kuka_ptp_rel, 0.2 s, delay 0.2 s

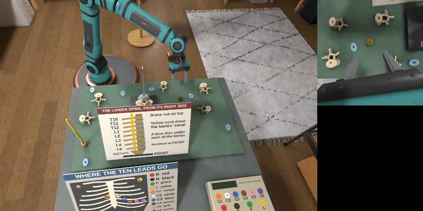R joints -101 7 101 -22 57 -122, -5 719 115, 26 33 -91, 79 -61 0, 65. Base. Camera 672 1024 989, -45 -29 -84, -60 80 4

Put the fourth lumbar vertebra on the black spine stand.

PTP_REL {A1 -1.84, A2 3.41, A3 -3.62, A4 0.31, A5 0.36, A6 -0.27}
